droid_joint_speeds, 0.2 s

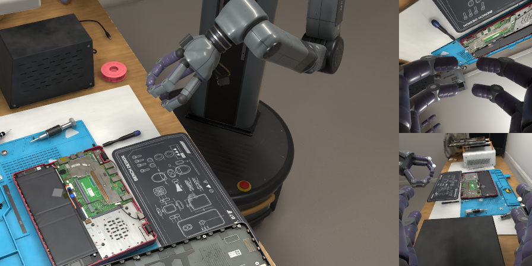R joints -19 29 44 113 -75 83 -146, 501 -374 260, 61 73 -29, 74 -66 -9, 151, tips 22 -87 176, 22 87 176, -22 87 176, -22 -87 176. L joints 6 10 -13 124 -146 81 43, 574 -32 151, 52 -56 -65, 85 41 33, 23, tips 22 23 155, 22 -19 155, -22 -19 155, -22 19 155. Torso joints 558. Camera 1526 309 1039, -70 -17 -70, -31 95 9

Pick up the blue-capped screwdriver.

[0.00, 0.00, 0.00, 0.00, 0.00, 0.00, 0.00, 0.00, 0.000, 0.000, 0.000, 0.000, 0.000, 0.000, 0.000, 0.000, 0.000, 0.000, 0.000, 0.000, -0.12, -0.29, -0.21, -0.06, -0.64, 0.01, 1.13, 0.84, 0.000, 0.000, 0.000, 0.000, 0.000, 0.000, 0.000, 0.000, 0.000, 0.000, 0.000, 0.000, -0.001]
